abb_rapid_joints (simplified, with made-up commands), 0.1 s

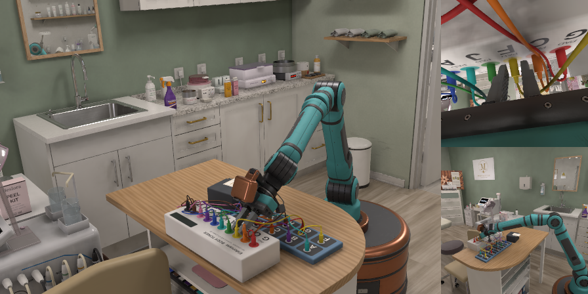R joints -17 24 82 -39 29 50, 1026 232 95, 79 -7 -60, 9 100 0, 20. Base. Camera 1858 1048 740, -65 -69 -32, -71 70 -6
MoveAbsJ [-17.4,24.0,82.1,-39.5,28.8,49.6], v10, fine, tool0;
g_MoveTo 20.3;
Set_base [0.0,0.0,0.0];

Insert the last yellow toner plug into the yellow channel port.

MoveAbsJ [-17.5,23.2,82.0,-37.0,30.3,47.2], v100, fine, tool0;
g_MoveTo 19.3;
Set_base [-0.1,0.1,0.0];
